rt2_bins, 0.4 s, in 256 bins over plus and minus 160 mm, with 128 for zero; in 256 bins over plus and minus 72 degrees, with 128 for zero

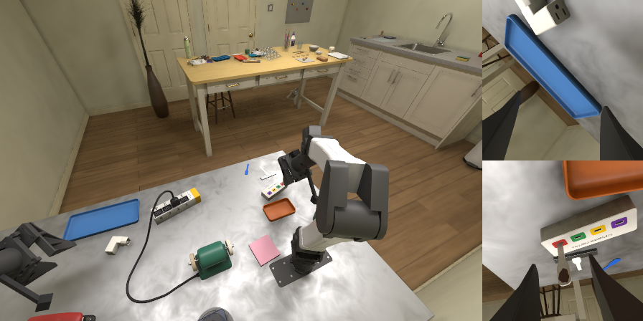R 300 -406 86, 50 6 -86, -6 100 3, 48. L 306 334 105, 65 -30 -69, -19 82 -54, 75. Camera -83 -33 652, 68 -29 -67, -39 -92 0

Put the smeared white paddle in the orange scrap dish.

0 143 126 120 128 125 128 105 128 128 128 128 128 128 0
